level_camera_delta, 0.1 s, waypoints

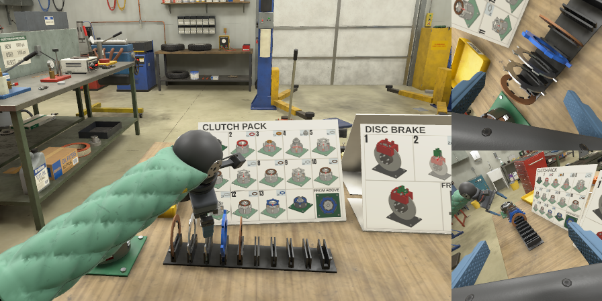R 544 238 653, -90 22 37, 41 14 90, 110. L -58 395 702, -3 82 57, 26 56 -79, 110. Base. Camera 1359, 0 35 94, 100 1 0

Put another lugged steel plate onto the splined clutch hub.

R500499499500500500500 L523514504494508517500 B500500500
